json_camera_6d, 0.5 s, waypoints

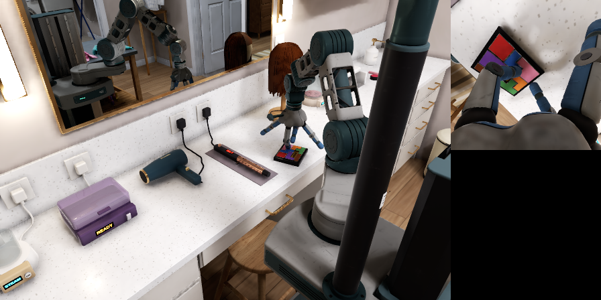R 269 -31 1377, 3 84 54, 48 -49 73, 30, tips 0 -25 158, 124 0 138, 0 24 157, -124 0 138. Base. Camera 774, -4 -84 -54
{"arm": {"position": [0.269, -0.031, 1.377], "rotation": [-0.877, -0.238, 0.417, 0.479, -0.491, 0.728], "gripper": 0.030, "thumb": [0.000, -0.025, 0.158], "index": [0.124, 0.000, 0.138], "middle": [0.000, 0.024, 0.157], "ring": [-0.124, 0.000, 0.138]}, "base": [0.000, 0.000, 0.000]}

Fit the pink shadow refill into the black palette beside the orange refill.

{"arm": {"position": [0.271, -0.074, 1.343], "rotation": [-0.877, -0.237, 0.417, 0.479, -0.491, 0.728], "gripper": 0.059, "thumb": [0.000, -0.040, 0.158], "index": [0.123, 0.000, 0.138], "middle": [0.000, 0.039, 0.157], "ring": [-0.124, 0.000, 0.138]}, "base": [0.000, 0.000, 0.000]}
